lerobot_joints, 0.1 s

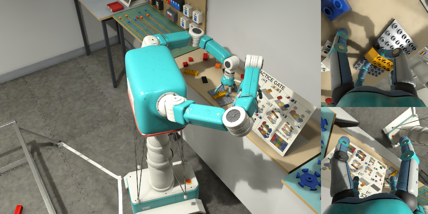R joints 94 78 -59 112 -65 106 141, 382 -292 315, -1 0 -100, -15 99 0, 126, tips 0 -73 123, 72 0 123, 0 72 123, -72 0 123. L joints 77 36 -78 87 -91 82 -19, 459 117 23, -11 -2 -99, 9 -100 1, 25, tips 0 19 122, 76 0 122, 0 -19 122, -76 0 121. Torso joints 406. Base. Camera -237 -1363 1375, 14 73 -67, 97 -24 -5
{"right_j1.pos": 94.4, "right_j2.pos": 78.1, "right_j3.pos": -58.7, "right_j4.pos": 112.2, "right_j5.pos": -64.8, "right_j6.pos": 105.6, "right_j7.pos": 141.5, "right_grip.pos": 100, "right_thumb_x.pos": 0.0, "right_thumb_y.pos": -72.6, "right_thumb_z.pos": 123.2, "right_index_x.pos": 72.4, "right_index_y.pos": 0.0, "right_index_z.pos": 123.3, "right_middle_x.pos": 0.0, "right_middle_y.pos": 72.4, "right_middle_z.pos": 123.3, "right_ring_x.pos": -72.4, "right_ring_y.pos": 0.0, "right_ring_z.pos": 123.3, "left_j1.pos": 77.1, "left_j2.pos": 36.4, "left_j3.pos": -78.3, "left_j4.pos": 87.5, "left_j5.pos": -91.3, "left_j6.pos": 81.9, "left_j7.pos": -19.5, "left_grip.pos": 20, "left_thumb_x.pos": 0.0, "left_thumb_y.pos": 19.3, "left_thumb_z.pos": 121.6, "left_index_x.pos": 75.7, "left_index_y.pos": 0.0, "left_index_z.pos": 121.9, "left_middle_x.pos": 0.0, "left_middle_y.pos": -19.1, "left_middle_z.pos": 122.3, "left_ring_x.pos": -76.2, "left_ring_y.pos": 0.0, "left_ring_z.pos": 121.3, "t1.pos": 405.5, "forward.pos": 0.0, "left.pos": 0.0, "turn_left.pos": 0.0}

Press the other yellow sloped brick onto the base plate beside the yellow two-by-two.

{"right_j1.pos": 94.5, "right_j2.pos": 78.0, "right_j3.pos": -58.7, "right_j4.pos": 112.0, "right_j5.pos": -64.8, "right_j6.pos": 105.7, "right_j7.pos": 141.4, "right_grip.pos": 100, "right_thumb_x.pos": 0.0, "right_thumb_y.pos": -72.5, "right_thumb_z.pos": 123.2, "right_index_x.pos": 72.3, "right_index_y.pos": 0.0, "right_index_z.pos": 123.3, "right_middle_x.pos": 0.0, "right_middle_y.pos": 72.3, "right_middle_z.pos": 123.3, "right_ring_x.pos": -72.3, "right_ring_y.pos": 0.0, "right_ring_z.pos": 123.3, "left_j1.pos": 77.0, "left_j2.pos": 36.3, "left_j3.pos": -78.4, "left_j4.pos": 87.2, "left_j5.pos": -91.2, "left_j6.pos": 81.8, "left_j7.pos": -19.7, "left_grip.pos": 9, "left_thumb_x.pos": 0.0, "left_thumb_y.pos": 13.3, "left_thumb_z.pos": 119.1, "left_index_x.pos": 75.5, "left_index_y.pos": 0.0, "left_index_z.pos": 122.0, "left_middle_x.pos": 0.0, "left_middle_y.pos": -9.7, "left_middle_z.pos": 118.3, "left_ring_x.pos": -75.8, "left_ring_y.pos": 0.0, "left_ring_z.pos": 121.4, "t1.pos": 405.1, "forward.pos": 0.0, "left.pos": 0.0, "turn_left.pos": 0.0}
